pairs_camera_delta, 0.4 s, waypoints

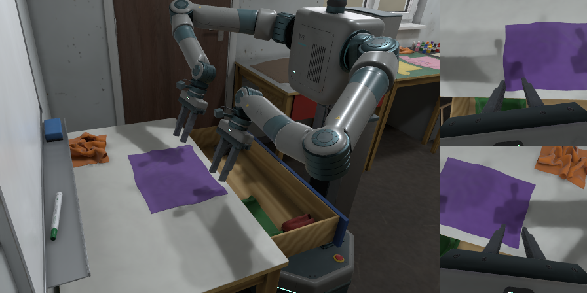R -154 -40 1315, -36 89 27, -55 -44 71, 46. L -7 88 1110, -37 89 27, -55 -44 71, 46. Base. Camera 1469, 5 -87 -49

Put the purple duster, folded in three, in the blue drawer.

R: position x=-54 y=+20 z=-78 rotation rx=+7.2 ry=-19.7 rz=-17.9 | L: position x=-14 y=-23 z=+9 rotation rx=+7.2 ry=-19.9 rz=-17.8 | base forward=+0 left=+0 turn_left=+0.0
